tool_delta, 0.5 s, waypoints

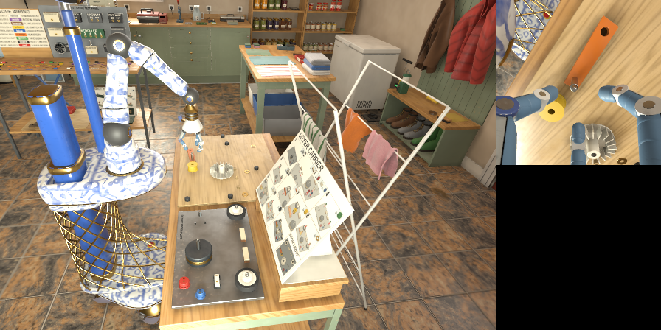R -230 743 1250, 0 100 0, 96 0 29, 56, tips 0 -36 147, 31 18 147, -31 18 147. Base. Camera 837, 2 56 83, 100 -4 0

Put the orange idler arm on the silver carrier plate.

R535491500500501500501t500499500i500500500m500500500 B500500500
